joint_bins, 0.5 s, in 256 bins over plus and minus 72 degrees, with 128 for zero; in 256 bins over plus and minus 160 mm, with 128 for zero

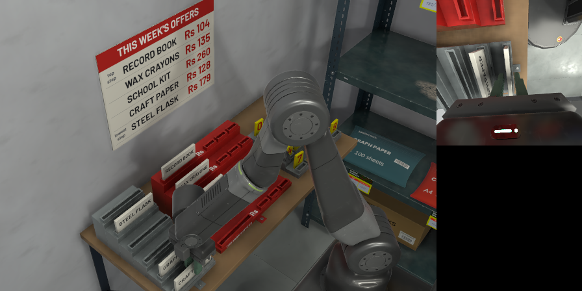R joints -44 34 106 0 40 -45, 390 226 64, 0 0 -100, -100 1 0, 22. Torso joints 433. Base. Camera -133 760 1129, 48 -58 -67, -77 -64 0

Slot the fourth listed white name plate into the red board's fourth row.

128 128 128 128 128 128 0 128 128 128 128
